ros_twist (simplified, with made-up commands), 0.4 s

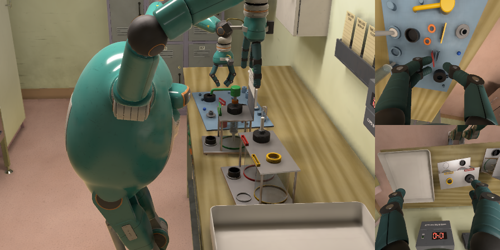R 342 -352 450, 0 0 -100, 0 100 0, 126, tips 0 -75 146, 12 74 147, -12 74 147. L 353 419 131, 0 2 -100, -96 -27 0, 20, tips 0 19 145, 12 -18 147, -12 -19 147. Base. Camera 128 -1537 868, 3 90 -43, 100 -4 0

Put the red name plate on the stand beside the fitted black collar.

right_twist: {linear: {x: 0.000, y: 0.000, z: 0.000}, angular: {x: 0.00, y: 0.00, z: 0.00}}
right_gripper: {position: 0.126}
right_thumb: {thumb_x: 0.000, thumb_y: 0.000, thumb_z: 0.000}
right_index: {index_x: 0.000, index_y: 0.000, index_z: 0.000}
right_middle: {middle_x: 0.000, middle_y: 0.000, middle_z: 0.000}
left_twist: {linear: {x: 0.013, y: 0.066, z: -0.126}, angular: {x: -0.05, y: -0.01, z: 0.34}}
left_gripper: {position: 0.021}
left_thumb: {thumb_x: 0.000, thumb_y: 0.000, thumb_z: 0.000}
left_index: {index_x: 0.000, index_y: 0.000, index_z: 0.000}
left_middle: {middle_x: 0.000, middle_y: 0.000, middle_z: 0.000}
cmd_vel: {linear: {x: 0.000, y: 0.000}, angular: {z: 0.000}}
